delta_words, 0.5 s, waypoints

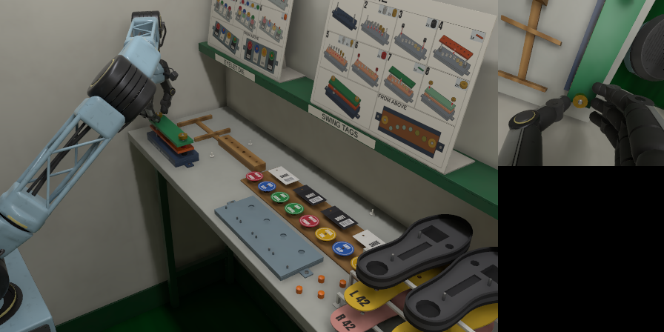R -304 682 1517, 0 100 0, -62 0 -79, 36, tips 0 -31 176, 30 28 178, 0 28 178, -30 28 178. Base. Camera 783, 0 51 86, 100 1 0

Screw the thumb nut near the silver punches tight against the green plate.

R right 0 cw 1 close 21t500512500i500489500m500488500r500489500 B500500500
